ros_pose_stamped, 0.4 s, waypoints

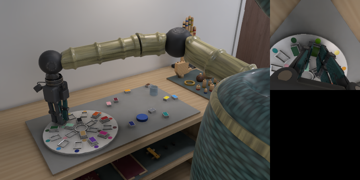R 710 300 46, 0 0 -100, 58 -82 0, 20. Camera -166 452 578, 78 -44 -44, -49 -87 0
pose: {position: {x: 0.7101, y: 0.3000, z: 0.0462}, orientation: {x: -0.953, y: -0.303, z: -0.001, w: 0.000}}
gripper: {position: 0.0199}

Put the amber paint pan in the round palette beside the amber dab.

pose: {position: {x: 0.7127, y: 0.2912, z: 0.0634}, orientation: {x: -0.949, y: -0.315, z: 0.000, w: 0.001}}
gripper: {position: 0.0349}
